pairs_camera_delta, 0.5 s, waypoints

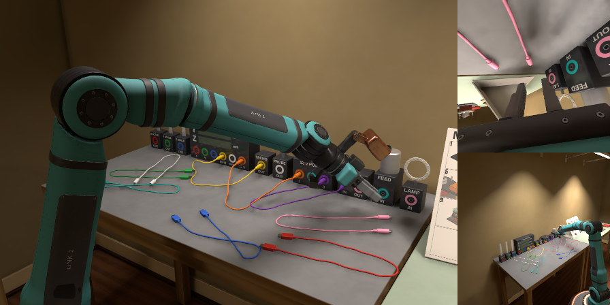R 378 108 1106, 78 60 16, 8 -34 94, 28. Camera 561, -3 -94 -34

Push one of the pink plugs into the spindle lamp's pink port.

position x=+9 y=+16 z=+5 rotation rx=-0.1 ry=+1.2 rz=+0.1 grip=-8
